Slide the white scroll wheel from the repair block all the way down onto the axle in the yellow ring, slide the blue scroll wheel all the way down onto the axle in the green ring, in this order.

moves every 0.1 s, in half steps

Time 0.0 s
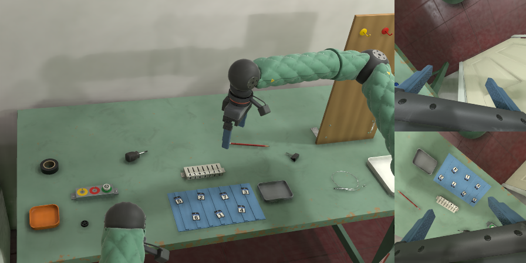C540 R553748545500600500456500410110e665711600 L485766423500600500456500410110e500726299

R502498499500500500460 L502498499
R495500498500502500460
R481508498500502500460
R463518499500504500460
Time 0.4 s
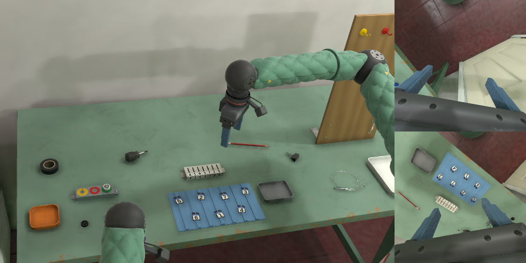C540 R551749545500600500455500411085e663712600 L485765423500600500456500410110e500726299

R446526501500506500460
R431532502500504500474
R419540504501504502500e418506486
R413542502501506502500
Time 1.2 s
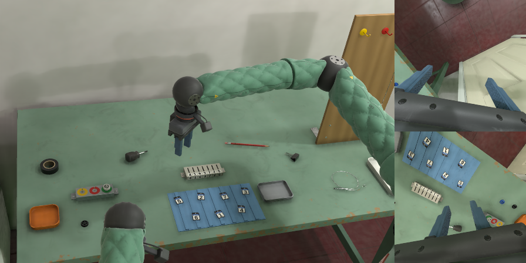C540 R516767547501600500448500415040e634716595 L485766423500600500456500410110e500726299

R411544503501506502500e412520469
R410546504501506502500e409516463
R408544505501506502500
R411544505501504502500
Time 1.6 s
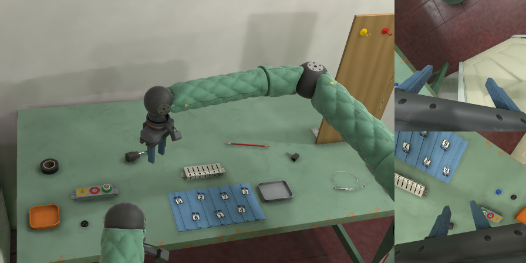C540 R494778548501600500444500417040e617719588 L485766423500600500456500410110e500727299

R411542505501504502500
R412546505501506502500
R411548503501506502500
R417552505501506502500
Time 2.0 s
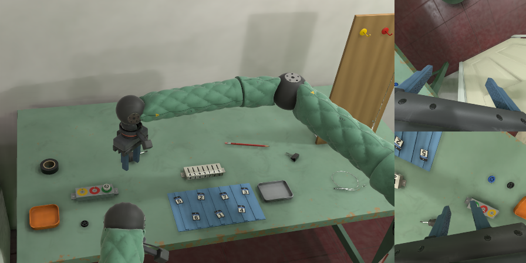C540 R476788549501600500441500419040e600725579 L485766423500600500456500410110e500726299

R420556505501506502500
R435560504501504502500
R452560502501504502500
R471552504501504502500
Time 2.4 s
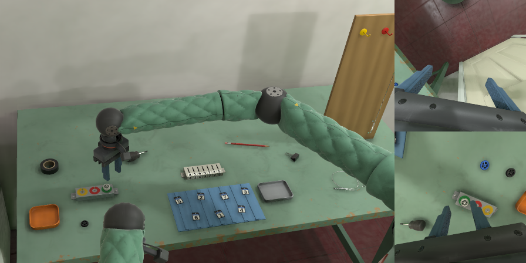C540 R460803550501600500437500422040e587732569 L485766423500600500456500410110e500726299

R487538502501504502500
R498520501501504502500
R501506502
hold
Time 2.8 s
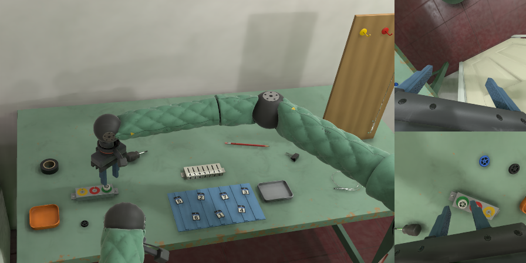C540 R459807550501600500436500423040e585735567 L485766423500600500456500410110e500726299

hold
R502498499
hold
R504496500
R507494501
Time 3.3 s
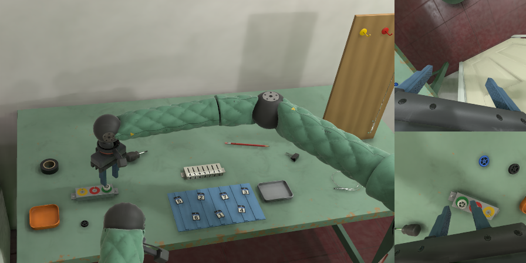C540 R459808550501600500436500423040e585736567 L485766423500600500456500410110e500726299

hold
hold
hold
R496506505
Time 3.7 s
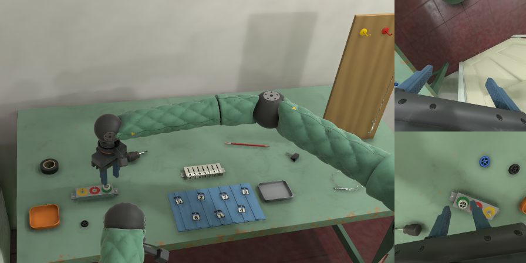C540 R459807550500600500436500423040e585735567 L485766423500600500456500410110e500726299

R490518507
R488532506
R489538505
R496536505
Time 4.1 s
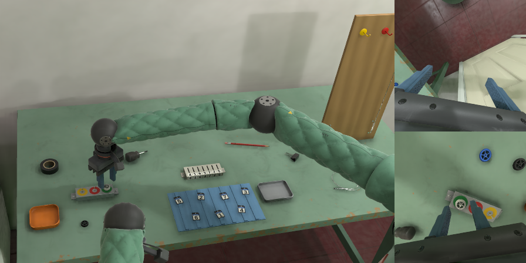C540 R457813551501600500436500423040e582739564 L485766423500600500456500410110e500726299

R501526502
R503514501
R503506501
hold
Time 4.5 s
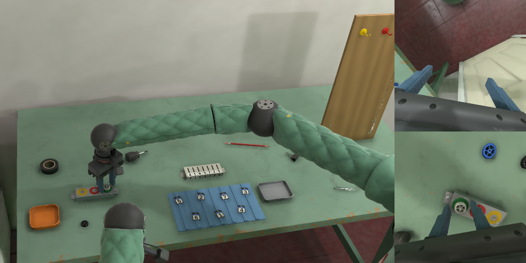C540 R456818552500600500436500423040e582741563 L485766423500600500456500410110e500726299

hold
R502498499500500500460
hold
hold
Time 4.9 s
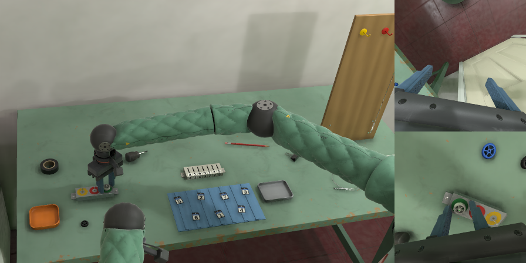C540 R456819551501600500436500423026e581741563 L485766423500600500456500410110e500726299

hold
hold
hold
R504486500e487500484
R503474501e486494485
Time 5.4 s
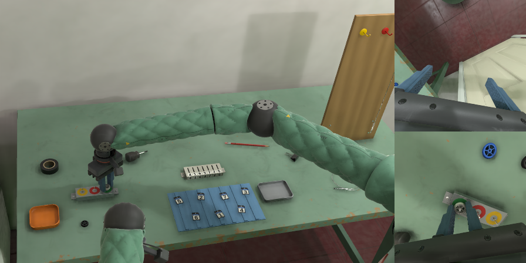C540 R456818552501600500436500423023e581741563 L485766423500600500456500410110e500726299

R499462498e484492481
R491458496e478496475
R463466490e452500446
R437486483
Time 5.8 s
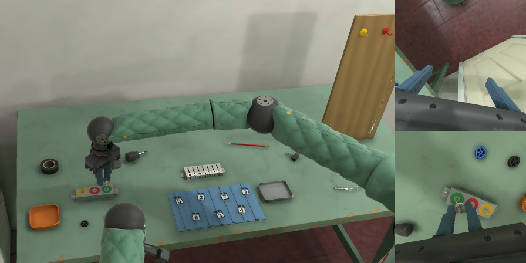C540 R454811551500600500436500423023e578737560 L485766423500600500456500410110e500726298

R424494478
R432502481501500502500
R458514488 L504496500
R482518496
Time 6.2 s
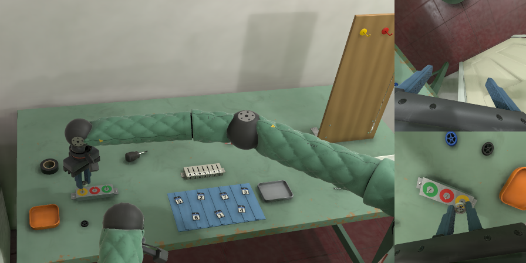C540 R438811547501600499436500423023e565739544 L485766423500600500456500410110e500726299

R498512501 L506494504
hold
hold
hold
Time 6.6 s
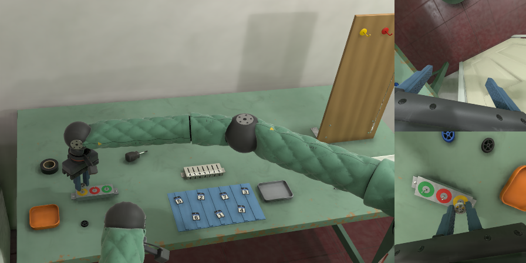C540 R437814547500600500436500423023e564740542 L485766423500600500456500410110e500726299

R502498499
R503502501 L503496501
R504504500
R504504500 L504496500
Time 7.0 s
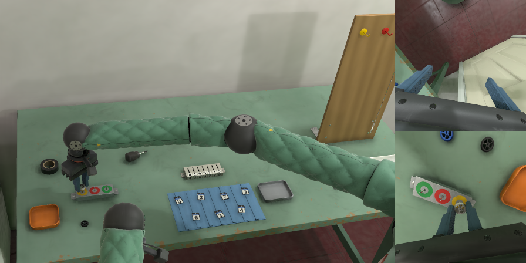C540 R436815546500600500436500423023e563741541 L485766423500600500456500410110e500726299

R504502500
hold
R504502498
R504506498
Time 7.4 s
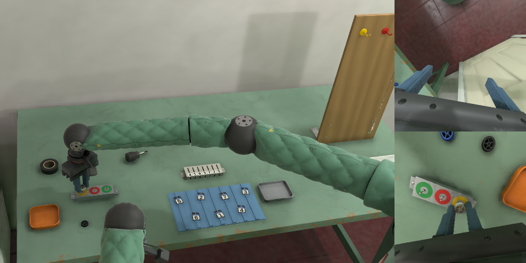C540 R437816547500600500436500423023e563741541 L485766423500600500456500410110e500726299

R502508499
R502508499
R504506498
R504506498 L504496503
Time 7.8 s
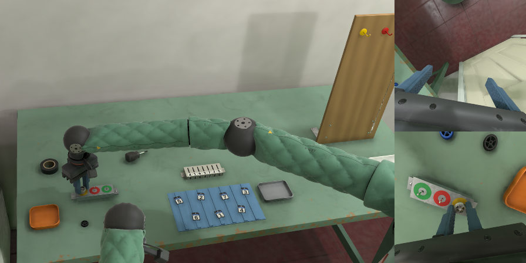C540 R437818547501600500436501423023e563743541 L485766423500600500456500410110e500726299

hold
R504498498
hold
hold
R506496499
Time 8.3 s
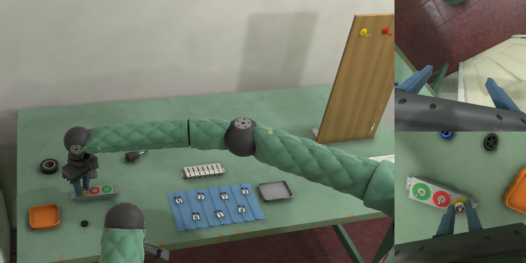C540 R437819547500600500436500423023e563743541 L485766423500600500456500410110e500726299

hold
L503496501
hold
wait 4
R507494501500500500517
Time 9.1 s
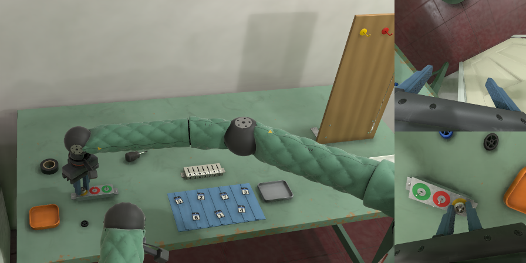C540 R437819547500600500436500423023e563743541 L485766423500600500456500410110e500726299

hold
hold
hold
hold
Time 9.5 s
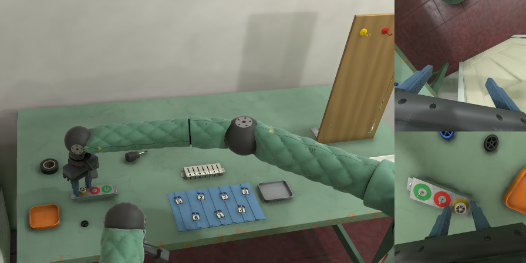C540 R437818546500600500436500423040e564743542 L485765423500600500456500410110e500726299

R504498500
hold
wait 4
R504494500
hold
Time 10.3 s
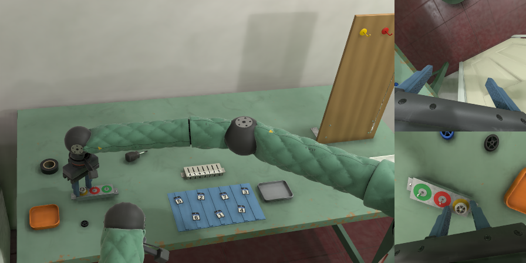C540 R437818547500600500436500423040e564743542 L485766423500600500456500410110e500726299

hold
hold
R503486501
R504476498
R513466486
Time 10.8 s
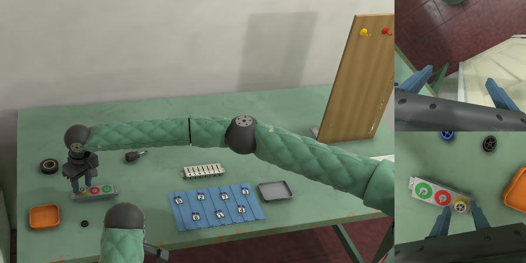C540 R437816546500600500436500423040e564741542 L485766423500600500456500410110e500726299

R528464476
R549472459
R566488446
R572498438
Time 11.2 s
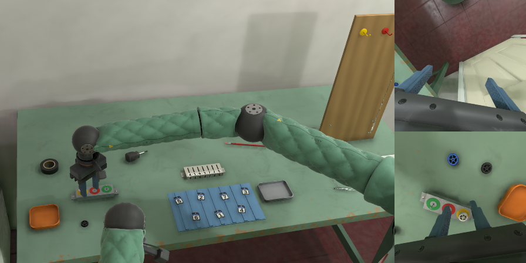C540 R446811538500600501436500423040e572738554 L485765423500600500456500410110e500726299

R570498439
R562504446
R550510457
R534516469
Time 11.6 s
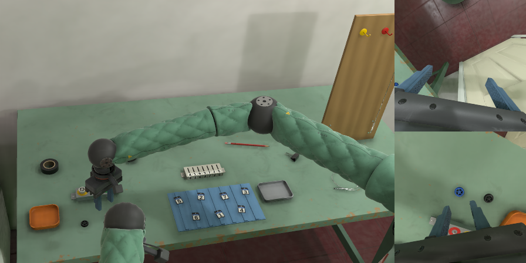C540 R458812527499600501436500423040e580737562 L485765423500600500456500410110e500726299

R520518485
R511512495
hold
hold
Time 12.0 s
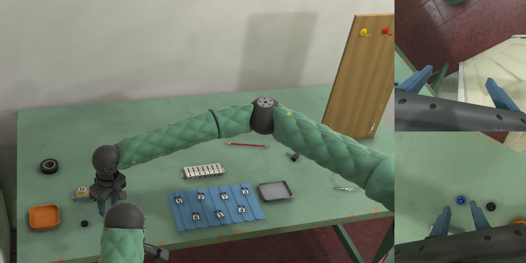C540 R461816524500600500436500423040e581739563 L485766423500600500456500410110e500726299

hold
hold
R500498500
hold
hold
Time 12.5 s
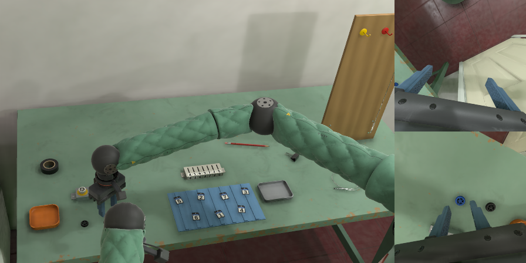C540 R461816524500600500436500423040e581739563 L485766423500600500456500410110e500726299

R503496501
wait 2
R502506499
R504516498
R504524498
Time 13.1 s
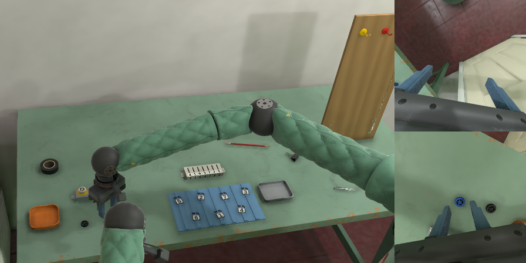C540 R461817524500600500436500423040e581740562 L485765423500600500456500410110e500726299

R503524501
R503522501
R503516501
R503508501
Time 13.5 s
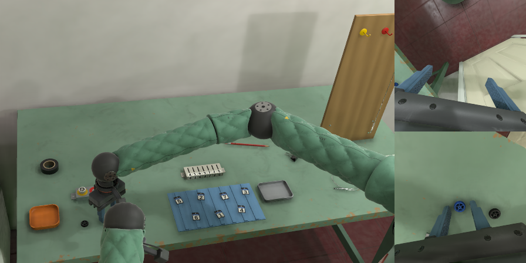C540 R461822524500600500436500423040e580742562 L485766423500600500456500410110e500726299

R503504501
R503500501
hold
R503498501500500500460
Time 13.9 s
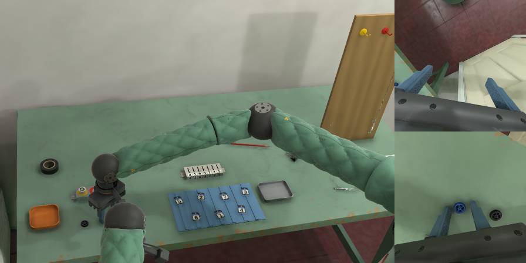C540 R461824523500600500436500423040e580743562 L485766423500600500456500410110e500726299

hold
hold
hold
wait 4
R504496503
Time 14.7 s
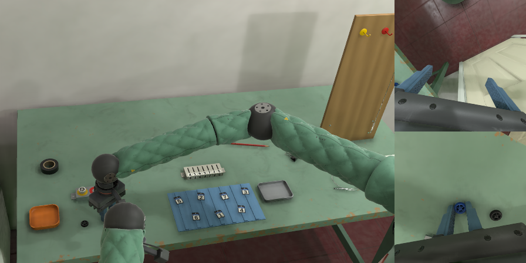C540 R461824524500600500436500423023e580743562 L485766423500600500456500410110e500726299

hold
hold
hold
R503484501
R503470501
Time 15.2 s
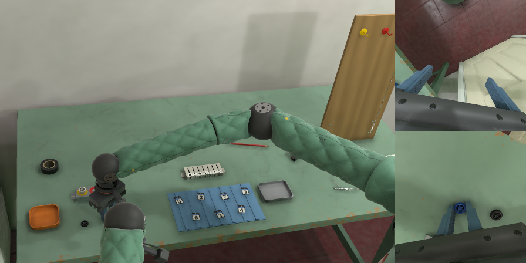C540 R461823524500600500436500423023e580743562 L485766423500600500456500410110e500726299

R503452505
R500444513
R496442540
R489454566
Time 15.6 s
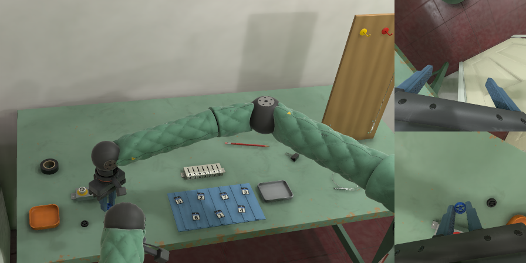C540 R460812528500600500436500423023e582737564 L485765423500600500456500410110e500726299

R487476583
R486490591
R488500582
R491506565
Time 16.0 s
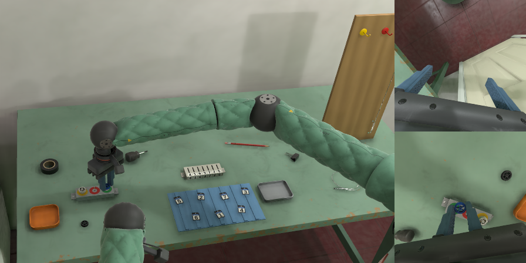C540 R457810546500600500436500423023e582737564 L485766423500600500456500410110e500726299

R496514540
R500518518
R503512505
hold
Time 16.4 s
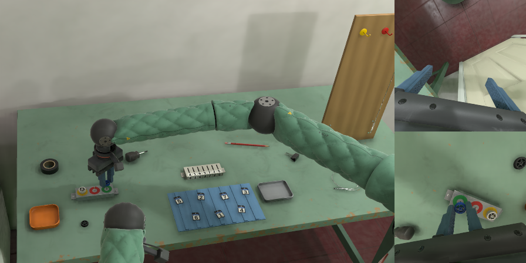C540 R456813551500600500436500423023e582739564 L485766423500600500456500410110e500726299

hold
hold
R503500501
R503504501
R502504499
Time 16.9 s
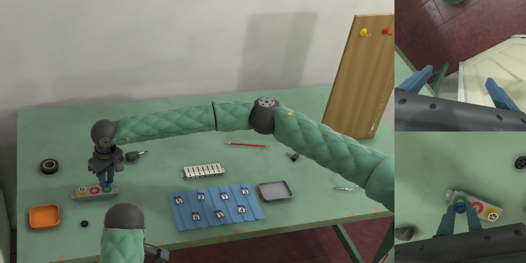C540 R456814552500600500436500423023e582739564 L485766423500600500456500410110e500726299

R502502499
R503502501
R503502501
R503504501
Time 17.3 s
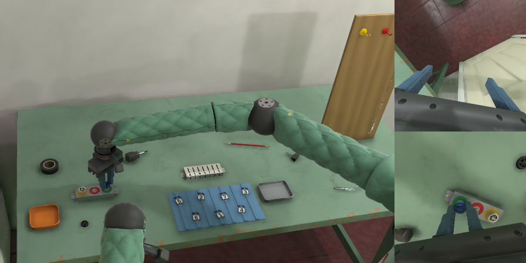C540 R456815552500600500436500423023e582740564 L485765423500600500456500410110e500726299

R503506501
R503506501
R503506501
R503506501
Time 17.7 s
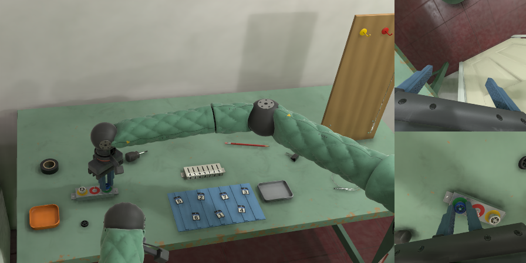C540 R456817552500600500436500423023e582741564 L485766423500600500456500410110e500726299

R503506501
hold
hold
hold
R503498501500500500517
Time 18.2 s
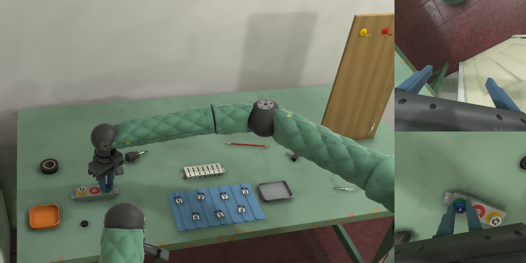C540 R456818552500600500436500423023e582741563 L485766423500600500456500410110e500726299

hold
hold
hold
R504490498
R502478499
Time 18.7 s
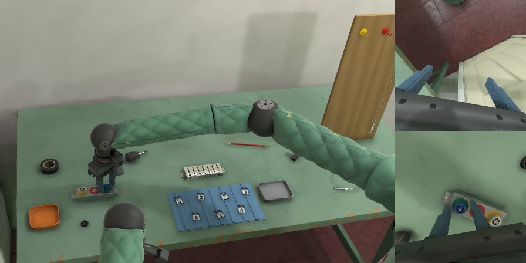C540 R456818552500600500436500423040e582741563 L485766423500600500456500410110e500726299

R503460501500500500540
R504442500500500500540
R509426495500500500540e495470494
R517418489500500500540e497466499
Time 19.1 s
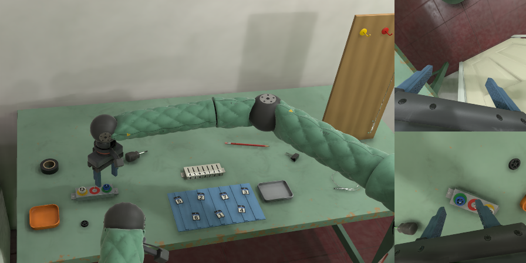C540 R457807551500600500436500423072e583735565 L485766423500600500456500410110e500726299

R523418484500500500538e504468503
R528432481e505478504
R525442483e503482501
R520464487e495494496
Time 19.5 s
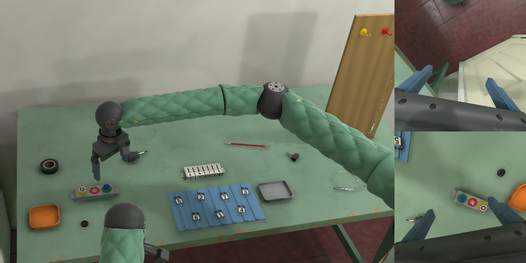C540 R461792547500600500436500423110e587727569 L485766423500600500456500410110e500726299

R512474492
hold
R504496500
hold
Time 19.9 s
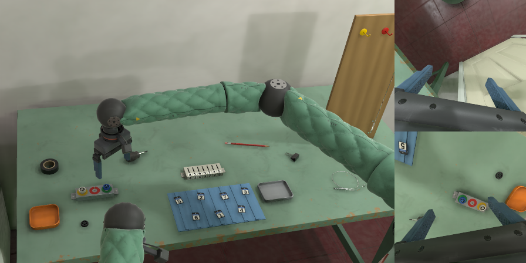C540 R463789546501600500436501423110e588726570 L485766423500600500456500410110e500726299

hold
hold
hold
hold
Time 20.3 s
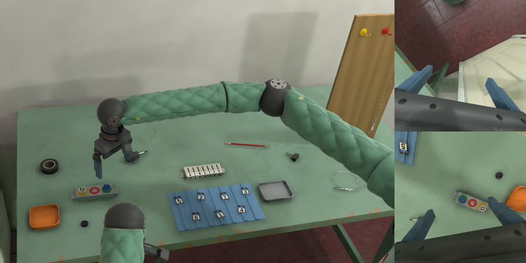C540 R463789546501600500436501423110e588726570 L485765423500600500456500410110e500726299

hold
hold
hold
hold
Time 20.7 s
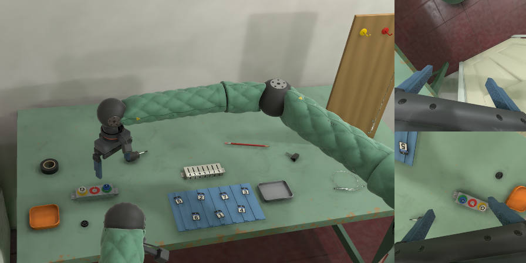C540 R463789546501600500436501423110e588726570 L485765423500600500456500410110e500726299

done
